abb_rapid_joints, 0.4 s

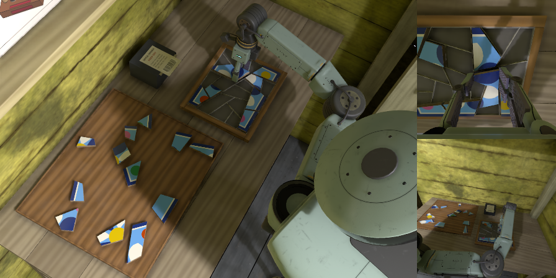R joints 78 98 -82 84 -83 99 -10, 689 -336 48, 0 0 -100, 29 -96 0, 50. Torso joints 562. Base. Camera 172 477 1267, 29 -39 -87, -70 -71 9
MoveAbsJ [78.3,98.1,-82.2,83.7,-82.8,98.6,-10.1], vmax, fine, tool0;
g_MoveTo 50.1;
Set_torso [562.3];
Set_base [0.0,0.0,0.0];

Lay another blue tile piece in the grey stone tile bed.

MoveAbsJ [78.5,97.4,-82.8,84.2,-83.3,97.9,-9.9], vmax, fine, tool0;
g_MoveTo 45.1;
Set_base [0.0,-0.1,0.0];
